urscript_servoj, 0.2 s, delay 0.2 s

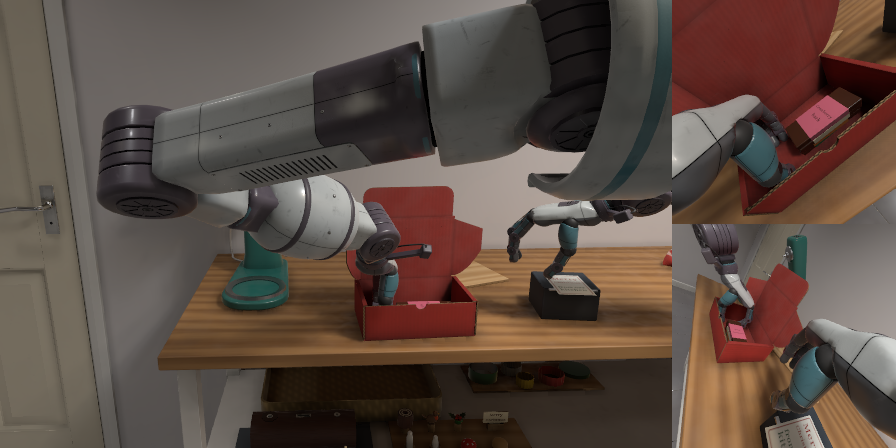R joints 86 49 -103 123 28 -30 52, 556 11 139, 19 24 -95, 57 76 31, 54, tips 21 21 153, 30 95 154, 6 95 155. L joints 60 73 -84 120 30 -47 63, 542 327 23, 0 -1 -100, -99 11 0, 44, tips 21 -26 153, 29 -90 154, 6 -89 154. Torso joints 562. Base. Camera -494 439 506, 97 -1 -26, -1 -100 -1
servoj([1.5016, 0.8565, -1.8056, 2.1429, 0.4966, -0.5246, 0.9065]) # right
rq_move(139) # right
set_thumb([0.021, 0.021, 0.153]) # right
set_index([0.030, 0.095, 0.154]) # right
set_middle([0.006, 0.095, 0.155]) # right
servoj([1.0499, 1.2788, -1.4601, 2.0916, 0.5254, -0.8137, 1.1039]) # left
rq_move(162) # left
set_thumb([0.021, -0.026, 0.153]) # left
set_index([0.029, -0.090, 0.154]) # left
set_middle([0.006, -0.089, 0.154]) # left
set_torso([0.562])
set_base([0.000, 0.000, 0.0000])

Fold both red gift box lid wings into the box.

servoj([1.6005, 0.7302, -1.8942, 1.9143, 0.6484, -0.3674, 0.8192]) # right
set_thumb([0.022, 0.021, 0.153]) # right
set_index([0.030, 0.096, 0.154]) # right
servoj([1.0308, 1.2707, -1.4649, 2.0747, 0.4942, -0.7984, 1.1197]) # left
rq_move(159) # left
set_thumb([0.021, -0.025, 0.153]) # left
set_index([0.030, -0.090, 0.154]) # left
